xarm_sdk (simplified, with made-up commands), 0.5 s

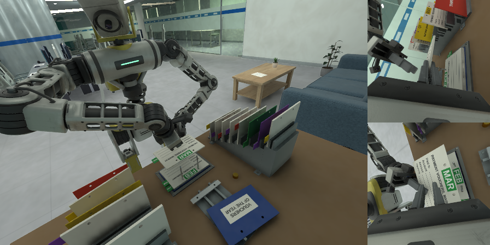R 359 14 148, -30 43 -85, 92 -9 -38, 19. L 319 10 103, 70 -72 0, 0 0 -100, 4. Base. Camera 795 -216 544, -71 45 -54, 59 80 -11
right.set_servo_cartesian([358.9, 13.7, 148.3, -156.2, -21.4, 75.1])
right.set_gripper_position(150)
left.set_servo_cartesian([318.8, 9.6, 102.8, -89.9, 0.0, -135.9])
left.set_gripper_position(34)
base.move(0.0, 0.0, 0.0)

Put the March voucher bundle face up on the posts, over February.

right.set_servo_cartesian([358.8, 13.6, 148.1, -156.2, -21.3, 75.1])
left.set_servo_cartesian([339.9, 9.0, 86.2, -89.9, 0.0, -135.5])
left.set_gripper_position(2)
